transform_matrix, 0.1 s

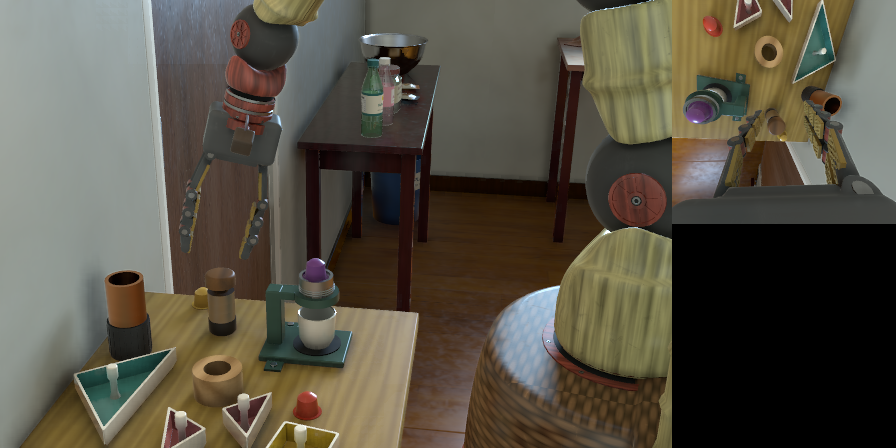R 566 -46 175, 23 11 -97, 85 45 25, 65. Camera 24 895 646, 34 -86 -39, -93 -37 0
matrix: -0.467 0.854 0.230 0.566 0.884 0.455 0.106 -0.046 -0.014 0.253 -0.967 0.175; gripper: 0.065

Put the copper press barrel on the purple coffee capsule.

matrix: -0.726 0.648 0.230 0.593 0.679 0.728 0.095 -0.033 -0.105 0.225 -0.969 0.171
